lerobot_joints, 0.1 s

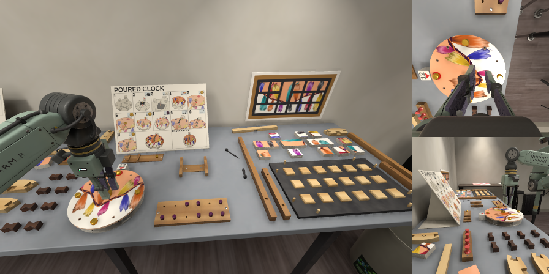R joints -96 105 73 110 -110 -101 70, 568 273 971, 0 1 -100, -100 -5 0, 20. Torso joints 614. Base. Camera 245 -2 1363, 83 -2 -55, -2 -100 0
{"j1.pos": -96.1, "j2.pos": 105.5, "j3.pos": 72.6, "j4.pos": 109.5, "j5.pos": -110.0, "j6.pos": -100.7, "j7.pos": 69.5, "grip.pos": 17, "t1.pos": 613.9, "forward.pos": 0.0, "left.pos": 0.0, "turn_left.pos": 0.0}

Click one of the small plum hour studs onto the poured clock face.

{"j1.pos": -95.8, "j2.pos": 105.6, "j3.pos": 71.3, "j4.pos": 117.4, "j5.pos": -112.5, "j6.pos": -98.9, "j7.pos": 61.3, "grip.pos": 17, "t1.pos": 613.9, "forward.pos": 0.0, "left.pos": 0.0, "turn_left.pos": 0.0}
